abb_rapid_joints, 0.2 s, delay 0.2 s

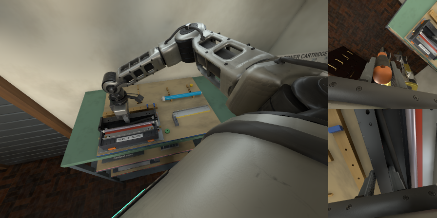R joints 88 24 -112 89 -90 67 0, 456 -91 49, -1 1 -100, -90 43 1, 33. L joints 122 61 -88 115 -62 110 -120, 336 250 370, 0 0 -100, 0 -100 0, 33. Torso joints 473. Base. Head -38 51. Camera 100 -46 500, 50 -38 -78, -61 -79 0
T_ROB_R: MoveAbsJ [88.0,23.9,-112.0,88.5,-90.5,66.8,0.1], vmax, fine, tool0;
T_ROB_R: g_MoveTo 32.7;
T_ROB_L: MoveAbsJ [121.8,60.8,-87.6,115.5,-61.7,109.9,-119.7], vmax, fine, tool0;
T_ROB_L: g_MoveTo 32.9;
Set_torso [473.0];
Set_base [0.0,0.0,0.0];
Set_head [-37.6,51.2];

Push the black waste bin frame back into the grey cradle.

T_ROB_R: MoveAbsJ [90.7,24.0,-112.8,89.7,-88.4,67.4,0.4], vmax, fine, tool0;
T_ROB_L: MoveAbsJ [122.0,60.7,-87.4,115.2,-61.5,110.2,-119.7], vmax, fine, tool0;
T_ROB_L: g_MoveTo 0.3;
Set_torso [471.2];
